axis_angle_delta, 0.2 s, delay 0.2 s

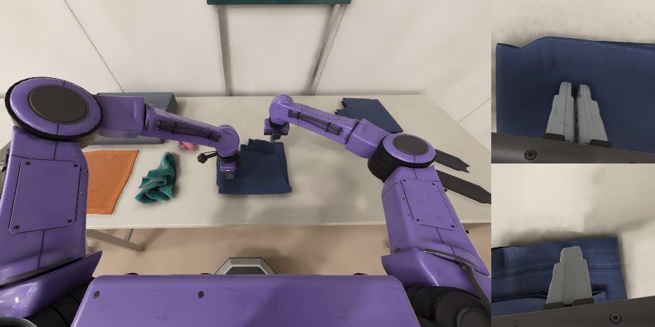R 648 -121 873, 25 0 -97, -2 -100 0, 0. L 479 63 842, 0 1 -100, 100 0 0, 7. Base. Head 0 54. Camera 123 0 1419, 58 0 -81, 0 -100 0

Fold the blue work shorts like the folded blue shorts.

right position: 0.1 0.0 -0.1; rotation: -0.04 -0.68 0.74 1.1
left position: 0.0 -0.2 -0.3; rotation: 0.42 0.90 0.12 0.1; gripper: 0.8
head: 0.0 -0.1
